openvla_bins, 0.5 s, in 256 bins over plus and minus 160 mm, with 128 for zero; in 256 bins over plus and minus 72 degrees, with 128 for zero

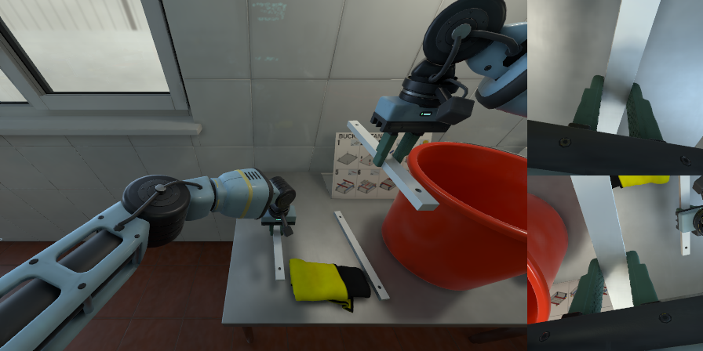R 260 -33 369, 0 76 65, -100 0 0, 25. L 48 206 644, 0 76 65, -100 1 -1, 25. Base. Head 0 40. Camera 614, 0 -77 -64

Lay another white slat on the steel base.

128 128 128 128 128 128 36 73 89 60 128 128 128 40 128 128 128 128 128
